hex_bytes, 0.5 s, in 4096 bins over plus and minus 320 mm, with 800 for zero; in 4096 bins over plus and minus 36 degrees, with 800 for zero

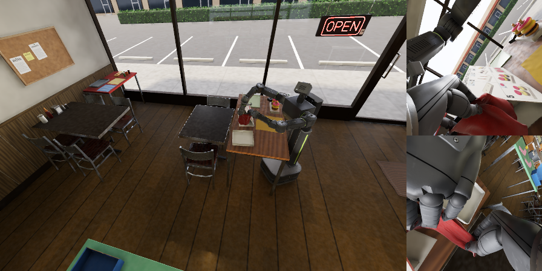R 369 1174 1653, -7 88 48, -37 42 -83, 0, tips 13 28 105, 14 41 105, 2 41 106, -11 38 103, -23 40 92. L 473 1172 1639, -22 88 43, -9 42 -90, 0, tips 11 -31 106, 14 -43 105, 4 -43 106, -11 -40 103, -23 -40 92. Base. Camera 1401, -4 67 75, 100 6 0

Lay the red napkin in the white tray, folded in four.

8538B191A7FD7FD7F4FFF8008008008008008008008008008008008008008008008458BB91D800800800FFF800800800800800800800800800800800800800800800800800800
